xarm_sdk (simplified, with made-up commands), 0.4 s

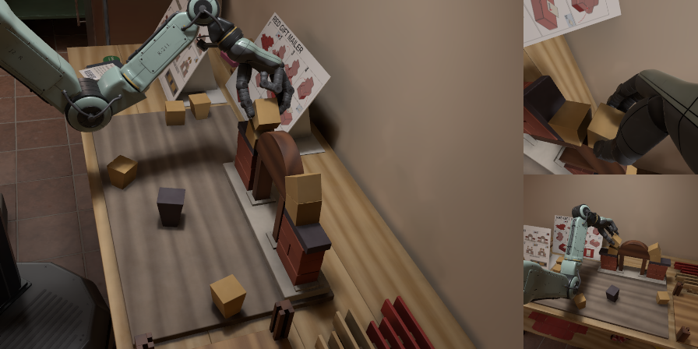R 595 376 274, 45 -46 -77, 71 70 -1, 48, tips 21 20 149, 31 88 150, 8 88 150, -14 51 68. Base. Camera 941 -586 926, -25 73 -64, 90 41 12
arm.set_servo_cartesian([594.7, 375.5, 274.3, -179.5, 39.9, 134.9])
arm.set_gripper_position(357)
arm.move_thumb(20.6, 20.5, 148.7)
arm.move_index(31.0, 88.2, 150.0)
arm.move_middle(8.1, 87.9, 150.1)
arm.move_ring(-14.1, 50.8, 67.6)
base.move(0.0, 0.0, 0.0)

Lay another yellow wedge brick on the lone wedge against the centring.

arm.set_servo_cartesian([596.9, 373.4, 266.1, -179.6, 39.8, 134.9])
arm.set_gripper_position(248)
arm.move_thumb(20.6, 50.5, 141.7)
arm.move_index(29.5, 73.3, 147.0)
arm.move_middle(7.4, 72.3, 145.2)
arm.move_ring(-14.1, 51.8, 67.6)
